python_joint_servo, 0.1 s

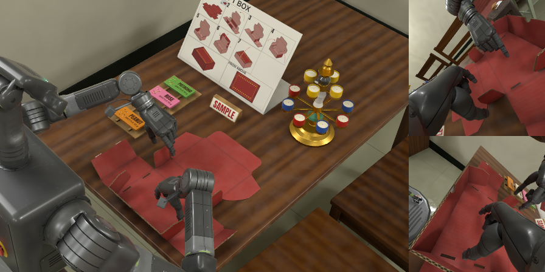R joints 36 26 -48 100 63 -75 -37, 402 -42 26, -1 -3 -100, 9 100 -4, 66, tips 15 -7 124, 15 105 123, 6 43 74, -10 40 66, -22 39 60. L joints 43 27 -33 82 78 -76 -65, 517 116 80, 15 -13 -98, -2 99 -14, 47, tips 15 -4 125, 15 -89 125, 6 -43 75, -10 -40 66, -21 -39 59. Torso joints 287. Base. Camera -335 -858 1468, 51 48 -72, 72 -69 5
right.servo_j([0.630, 0.460, -0.835, 1.742, 1.107, -1.303, -0.645])
right.gripper.move(0.066)
right.move_thumb(0.015, -0.007, 0.124)
right.move_index(0.015, 0.105, 0.123)
right.move_middle(0.006, 0.043, 0.074)
right.move_ring(-0.010, 0.040, 0.066)
right.move_little(-0.022, 0.039, 0.060)
left.servo_j([0.743, 0.476, -0.583, 1.434, 1.365, -1.330, -1.134])
left.gripper.move(0.047)
left.move_thumb(0.015, -0.004, 0.125)
left.move_index(0.015, -0.089, 0.125)
left.move_middle(0.006, -0.043, 0.075)
left.move_ring(-0.010, -0.040, 0.066)
left.move_little(-0.021, -0.039, 0.059)
torso.move(0.287)
base.move(0.000, 0.000, 0.000)

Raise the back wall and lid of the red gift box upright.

right.servo_j([0.548, 0.430, -0.813, 1.852, 0.824, -1.250, -0.247])
right.gripper.move(0.073)
right.move_thumb(0.015, -0.012, 0.123)
right.move_index(0.016, 0.107, 0.123)
right.move_middle(0.006, 0.043, 0.075)
right.move_little(-0.021, 0.039, 0.060)
left.servo_j([0.730, 0.507, -0.628, 1.564, 1.201, -1.267, -1.061])
left.gripper.move(0.032)
left.move_thumb(0.015, -0.016, 0.125)
left.move_index(0.015, -0.077, 0.125)
left.move_middle(0.006, -0.044, 0.074)
